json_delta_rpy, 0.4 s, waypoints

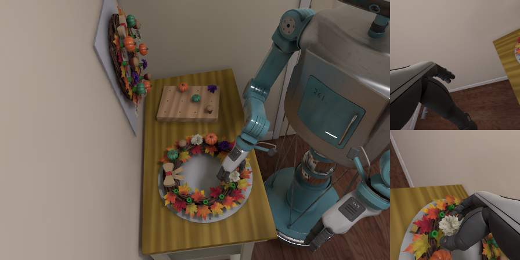R 437 -84 138, -1 0 -100, 100 -1 -1, 48, tips 16 14 125, 21 77 126, 4 78 125. L 421 250 357, 0 0 -100, -100 0 0, 96, tips 15 12 123, 21 -106 124, 4 -106 125. Base. Camera 743 291 1046, -27 -55 -79, -83 55 -10

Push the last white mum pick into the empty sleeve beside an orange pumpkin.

{"right": {"position": {"x": 1.0, "y": 0.4, "z": -48.9}, "rotation": {"roll": 0.1, "pitch": -0.1, "yaw": 0.0}, "grip": 0.47, "thumb": {"thumb_x": 0.0, "thumb_y": 1.2, "thumb_z": 0.0}, "index": {"index_x": 0.0, "index_y": -1.3, "index_z": -0.1}, "middle": {"middle_x": 0.0, "middle_y": -0.7, "middle_z": -0.1}}, "left": {"position": {"x": 0.0, "y": -0.1, "z": 0.1}}, "base": {"forward": 0.1, "left": 0.0, "turn_left": 0.0}}
